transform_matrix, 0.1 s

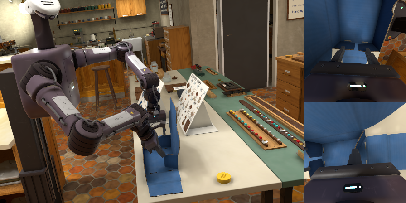R 488 -89 74, 44 18 -88, 0 -98 -20, 0. L 477 104 87, 1 0 -100, -100 -1 -1, 66. Base. Camera 451 -1228 687, 2 95 -30, 99 -5 -11
right matrix: 0.898 0.005 0.440 0.488 -0.082 -0.980 0.179 -0.089 0.432 -0.197 -0.880 0.074; gripper: 0.000
left matrix: 0.007 -1.000 0.008 0.477 -1.000 -0.007 0.002 0.104 -0.002 -0.008 -1.000 0.087; gripper: 0.066
base: 0.000 0.000 0.000

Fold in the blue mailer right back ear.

right matrix: 0.934 0.067 0.352 0.463 0.003 -0.984 0.180 -0.107 0.358 -0.167 -0.919 0.101
left matrix: 0.006 -1.000 -0.001 0.474 -1.000 -0.006 0.000 0.105 0.000 0.001 -1.000 0.077; gripper: 0.067
